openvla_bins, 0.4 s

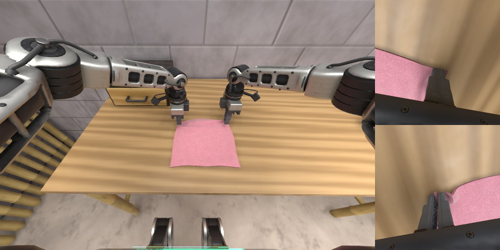R 181 -20 580, 0 76 65, 1 65 -76, 5. L -39 -16 575, 0 67 75, -1 -75 67, 0. Base. Head 0 48. Camera 1233, 0 -67 -74

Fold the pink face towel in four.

128 128 128 128 128 128 15 129 121 123 129 128 127 56 128 128 128 128 128
